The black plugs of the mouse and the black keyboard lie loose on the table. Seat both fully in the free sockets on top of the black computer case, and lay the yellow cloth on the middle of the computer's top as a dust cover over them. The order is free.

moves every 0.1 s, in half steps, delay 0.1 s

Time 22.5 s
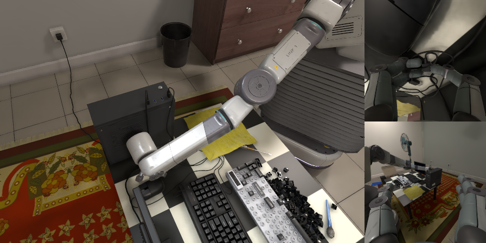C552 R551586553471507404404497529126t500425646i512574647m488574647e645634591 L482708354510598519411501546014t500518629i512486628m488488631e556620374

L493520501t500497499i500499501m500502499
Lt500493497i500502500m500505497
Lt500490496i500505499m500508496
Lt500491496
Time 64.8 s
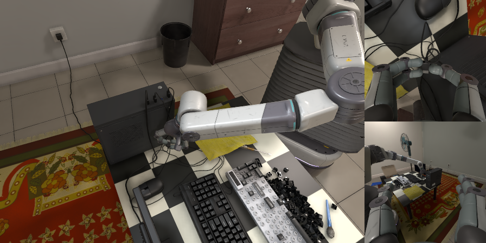C552 R551586553471507404404497529126t500425646i512574647m488574647e645634591 L495678363469595504406468513010t500516629i512487630m488488631e597593343

L504478499484528523500
L504478499484526523500
L503476500485526522500
L504478499485526522500
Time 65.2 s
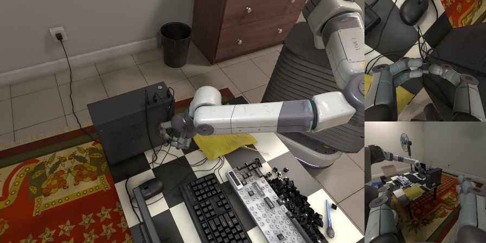C552 R551586553471507404404497529126t500425646i512574647m488574647e645634591 L496672363453588501418455535010t500516629i512487630m488488631e608595342

L504478499485526522500
L504478499485526522500
L504478499485526522500e558514509
L504478499484526523500e565526514
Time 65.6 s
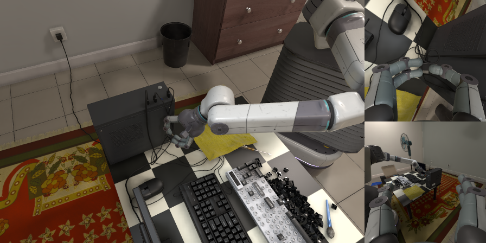C552 R551586553471507404404497529126t500425646i512574647m488574647e645634591 L497667363440580502434449555010t500516629i512487630m488488631e618595343

L504478499484526523500e560522515
L503478497485526522500
L503478497486528524500
L503478497485526525500
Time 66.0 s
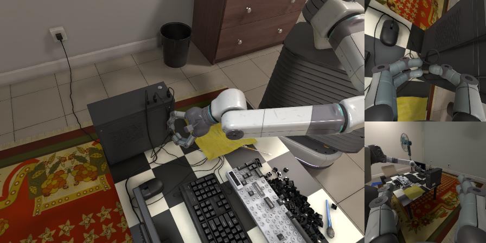C552 R551586553471507404404497529126t500425646i512574647m488574647e645634591 L498661363428569506455447572010t500516629i512487630m488488631e628599345

L506476497485524525500i500507496
L507472502489518529500t500494497i500506496
L508468503492510535500t500493497
L508466506494502538500t500491496i500506498m500507497e569564551
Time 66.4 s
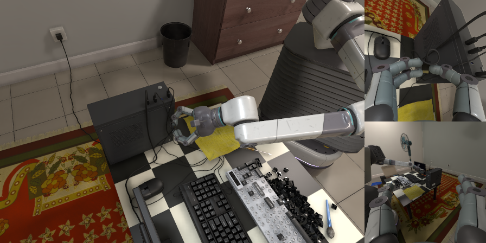C552 R551586553471507404404497529126t500425646i512574647m488574647e645634591 L500654363416554512478447582010t500516629i512488630m488488631e637603349

L510464507497498538500t500493496i500505498m500506497
L510464507497496538500
L510466507497494538500t500493496m500507497
L508466509500494538500
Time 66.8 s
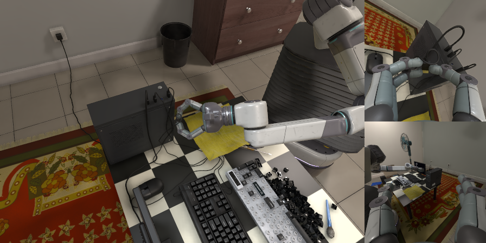C552 R551586553471507404404497529126t500425646i512574647m488574647e645634591 L502644365405529509491446584010t500515629i512487630m488488631e648622363

L507466510499494537500t500492496i500506498
L502458517492490532500t500493496
L495456521488484525500t500492495i500507497m500508496
L491466517488486514500t500493496i500506497m500507496
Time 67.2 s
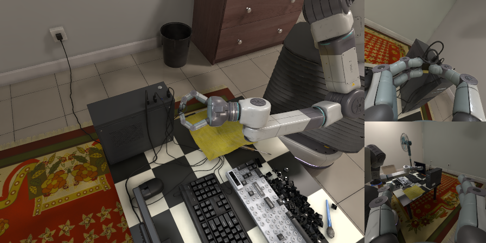C552 R551586553471507404404497529126t500425646i512574647m488574647e645634591 L503635368400504502499448585010t500515630i512487631m488488631e650646389

L490482512491490502500
L488484505492492497500e526420405
L488484505492492497500e521366358
L490492512493494498500e506340350
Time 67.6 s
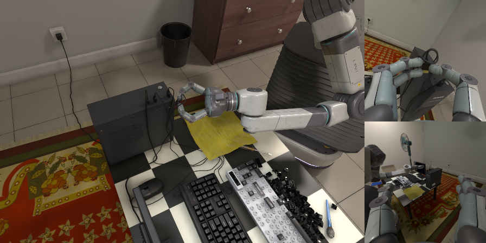C552 R551586553471507404404497529126t500425646i512574647m488574647e645634591 L501629370400501494494454589010t500515630i512487631m488488631e651642383

L491502514494494497500t500492496e490372395
L490496515494492497500e480412434
L485482516489486494500
L476476525481478488500
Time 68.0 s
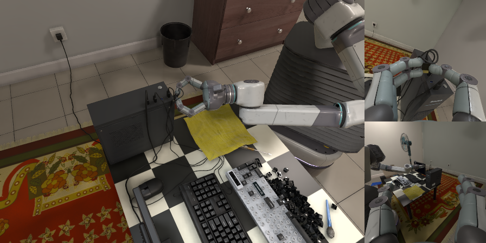C552 R551586553471507405404497529126t500425646i512574647m488574647e645633591 L500627373401503488488458590010t500515630i512487631m488488631e648616359

L469474531477474484500i500507497m500508496
L470484533477474478500t500491495
L473498533478476477500t500490494i500508496m500509495
L475508532478480474500
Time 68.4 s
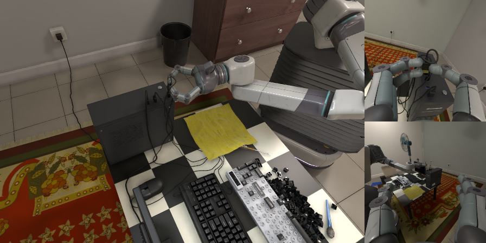C552 R551586553471507404404497529126t500425646i512574647m488574647e645634591 L494622379405513470468476592010t500515630i512488631m488488631e629601346

L476514527481482474500i500508496
L478514523484486477500
L482514519488488481500t500492495i500506497m500508496
L487510512491490487500t500492496m500507497
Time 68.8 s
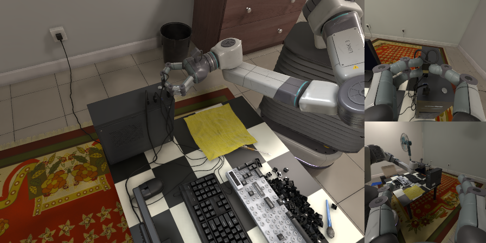C552 R551586553471507404404497529126t500425646i512574647m488574647e645634591 L490625384413524458455495589010t500515630i512488630m488488631e608597343

L491506508495494491500
hold
hold
hold
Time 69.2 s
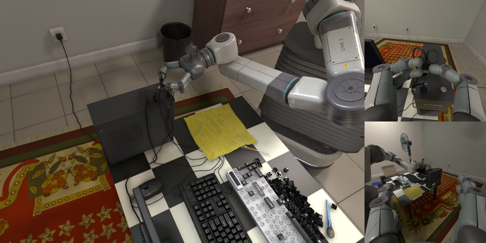C552 R551586553471507404404497529126t500425646i512574647m488574647e645634591 L489626385416527454452500588010t500515630i512488631m488489631e600596343

hold
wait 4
L497520497
L496536496501502499500
L496544496
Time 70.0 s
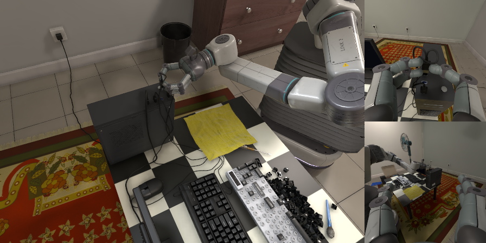C552 R551586553471507404404497529126t500425646i512574647m488574647e645634591 L489628385416527454452500588010t500515630i512488631m488489631e600597343

L497544497
L497536500501500499500
L497528500
hold
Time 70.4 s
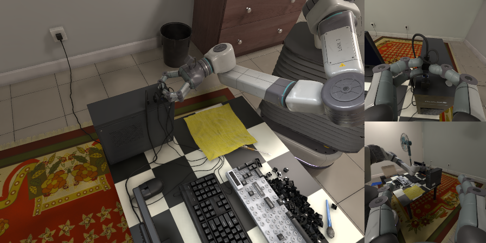C552 R551586553471507404404497529126t500425646i512574647m488574647e645634591 L489635385415528455453499588010t500515630i512488631m488489631e599597343

L499508499
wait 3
L497506500
L497508500499500499500
L497508503
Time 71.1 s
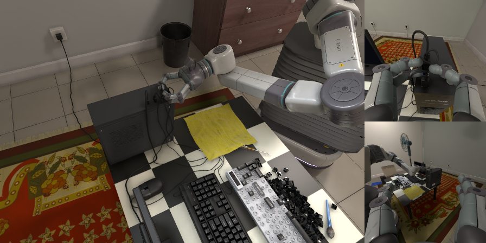C552 R551586553471507404404497529126t500425646i512574647m488574647e645634591 L489636385415528455453499588010t500515630i512488631m488489631e599597343

L499508501
L497508500
L497510500
L497510500
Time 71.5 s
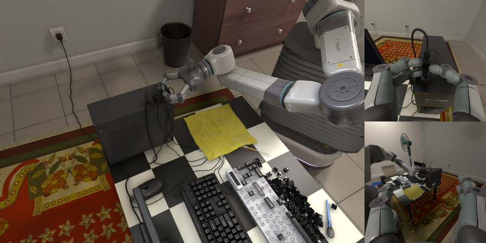C552 R551586553471507404404497529126t500425646i512574647m488574647e645634591 L489637385416528454452500588010t500515630i512488631m488489631e598596344

L497508500
L497508500
hold
L497510500
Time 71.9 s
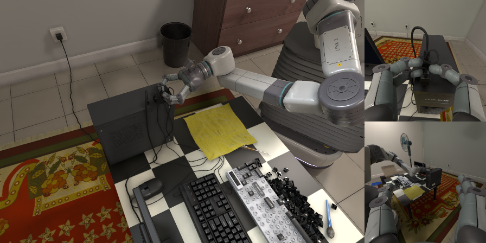C552 R551586553471507404404497529126t500425646i512574647m488574647e645634591 L489638385416528454453500588010t500515630i512488631m488488631e598596344

L497512500t500491495i500507497m500508496
L497504500t500490494i500508496m500509495
Lt500489494
hold
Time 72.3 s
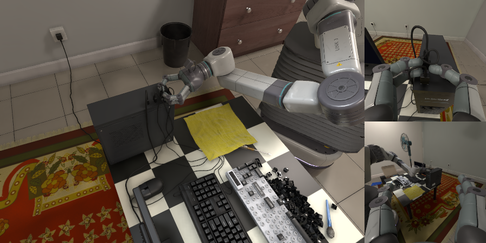C552 R551586553471507404404497529126t500425646i512574647m488574647e645634591 L489638385416528454453500588010t500515630i512488630m488488632e597596344

hold
hold
hold
L499502499
L499500499501500499500
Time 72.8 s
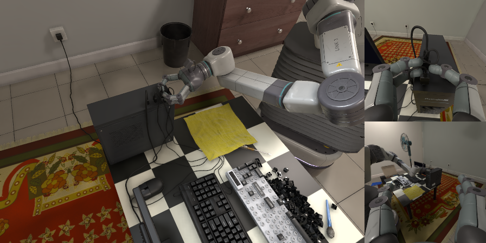C552 R551586553471507404404497529126t500425646i512574647m488574647e645634591 L489638385416528454453500588010t500515630i512488630m488488632e597597344

L499500499503500494500
L497500500505502493500
L497502500503502494500
L499504499
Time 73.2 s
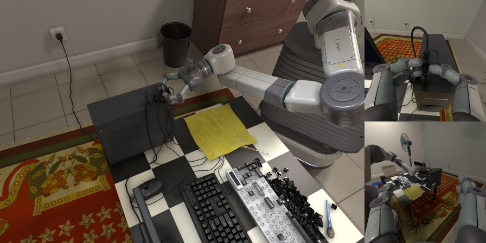C552 R551586553471507404404497529126t500425646i512574647m488574647e645634591 L489638385416531455453500588010t500515630i512488630m488488632e599597343

hold
hold
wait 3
L497506500
hold
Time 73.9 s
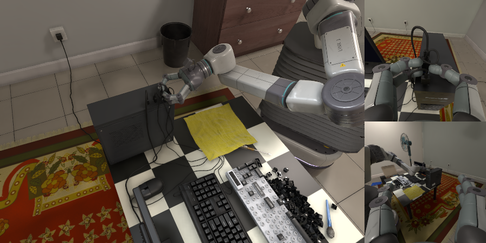C552 R551586553471507404404497529126t500425646i512574647m488574647e645634591 L489638385416533456453500588010t500515630i512488630m488488632e600597343

L497508500
L499508499
L499508499
L499510499
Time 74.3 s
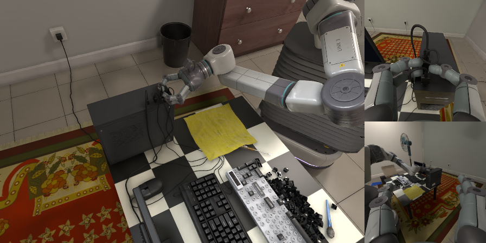C552 R551586553471507404404497529126t500425646i512574647m488574647e645634591 L489639385416532456453500588010t500515630i512488630m488488632e599597343

L497510500
L497510500
L497512500
hold
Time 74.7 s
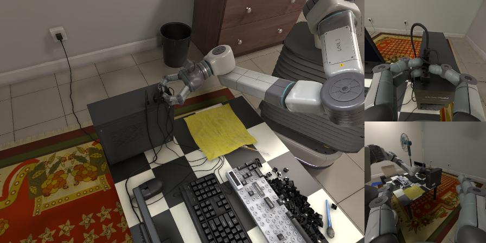C552 R551586553471507404404497529126t500425646i512574647m488574647e645634591 L489639385416532456453500588010t500515630i512488630m488488632e599597343

L499504499
hold
hold
hold
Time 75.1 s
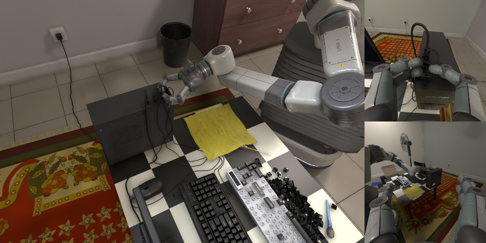C552 R551586553471507404404497529126t500425646i512574647m488574647e645634591 L489639385416533456453500588010t500515630i512488630m488489632e599597343

L499504499
hold
hold
L499506499
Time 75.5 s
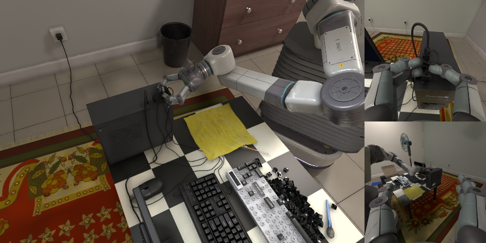C552 R551586553471507404404497529126t500425646i512574647m488574647e645634591 L489639385416533456453500588010t500515630i512488630m488489632e599597343

L499508499
L499510499
L499512499
L499514499
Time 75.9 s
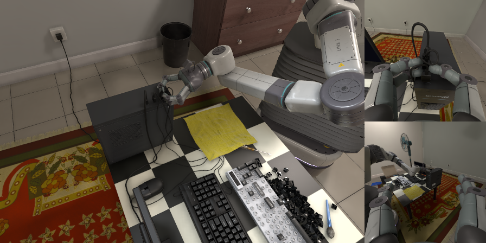C552 R551586553471507404404497529126t500425646i512574647m488574647e645634591 L489639385416532456453500588010t500515630i512488630m488489632e599597343

L499516499
hold
L500516497
hold
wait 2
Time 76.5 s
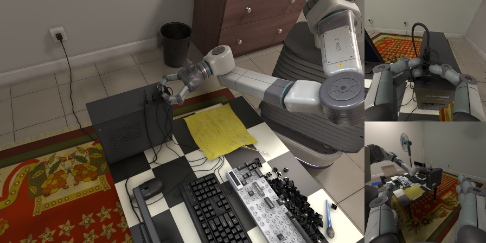C552 R551586553471507404404497529126t500425646i512574647m488574647e645634591 L489639385416532456454500589010t500516630i512488630m488489631e598597344

hold
hold
hold
hold
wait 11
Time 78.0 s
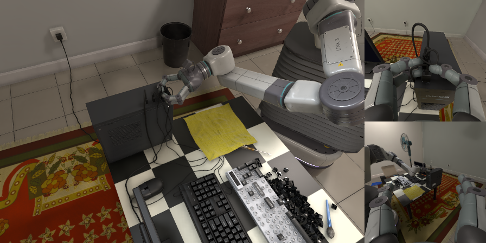C552 R551586553471507404404497529126t500425646i512574647m488574647e645634591 L489639385416532456454500589010t500516630i512488630m488489631e598597344

hold
hold
hold
hold
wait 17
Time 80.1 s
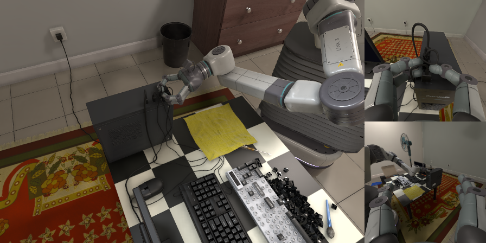C552 R551586553471507404404497529126t500425646i512574647m488574647e645634591 L489639385416532456454499589010t500516631i512488630m488489631e598597344

hold
hold
hold
hold
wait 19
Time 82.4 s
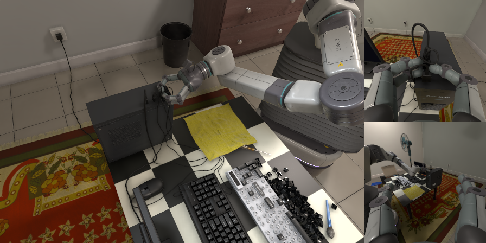C552 R551586553471507404404497529126t500425646i512574647m488574647e645634591 L489639386416532456454499589010t500516631i512488630m488489631e598597344

hold
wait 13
L500508494
L500502494
L499500496
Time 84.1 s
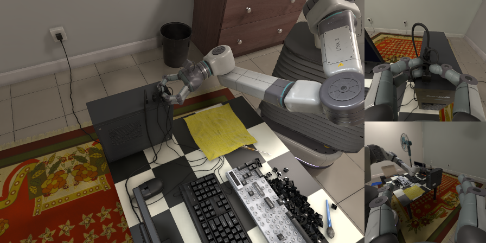C552 R551586553471507404404497529126t500425646i512574647m488574647e645634591 L489639385416532456454500589010t500516631i512488630m488489631e598597344

L499500496500498500500
hold
hold
hold
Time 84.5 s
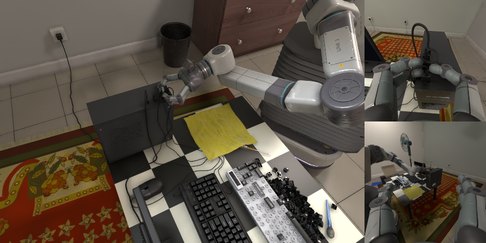C552 R551586553471507404404497529126t500425646i512574647m488574647e645634591 L489639385417533456453500588010t500516631i512488631m488489631e599597343

hold
hold
L496502501
L496502504
L496504504
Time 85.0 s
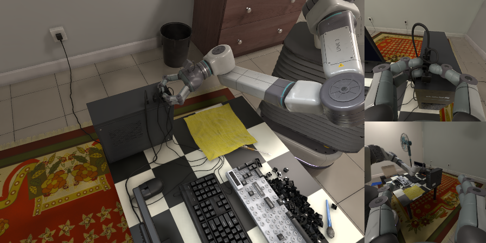C552 R551586553471507404404497529126t500425646i512574647m488574647e645634591 L489639385417533456453500588010t500516631i512488631m488489631e599597343

L496504504
L496504504
hold
L497504503t500491495i500506497m500507497
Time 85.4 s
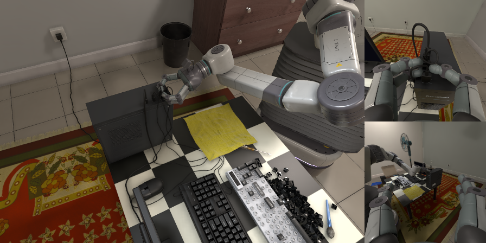C552 R551586553471507404404497529126t500425646i512574647m488574647e645634591 L488639386417533455453500588010t500516631i512488631m488489631e597597344

hold
hold
Li500507497m500508496
Lt500490494
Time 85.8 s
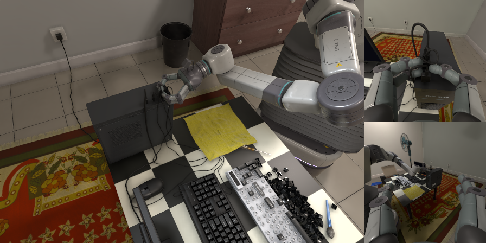C552 R551586553471507404404497529126t500425646i512574647m488574647e645634591 L489639386417533455453500588010t500516631i512488631m488489631e597597344

Lt500489493i500509496m500509495
Lt500490494i500507496m500508496
Lt500497497i500501498m500501498
Lt500504498i500494499m500494499
L496504501t500506500i500492500m500491500
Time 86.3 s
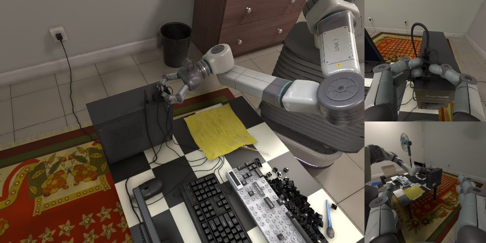C552 R551586553471507405404497529126t500425646i512574647m488574647e645634591 L489639386417533455453500588010t500515631i512488631m488489631e597597344

Lt500507500i500492500m500490500
Lt500504500m500493500
L499506499i500498500m500497500
hold
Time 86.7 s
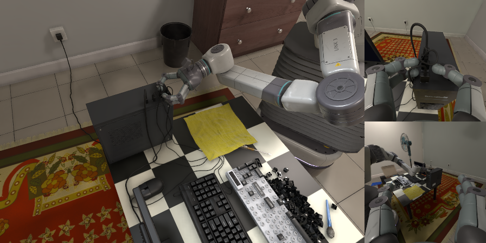C552 R551586553471507405404497529126t500425646i512574647m488574647e645634591 L488639387417533456453500588025t500522630i512480631m488480631e596597344

Lm500501500
hold
L497502500
L496498498500500503500
L494494497497502506500
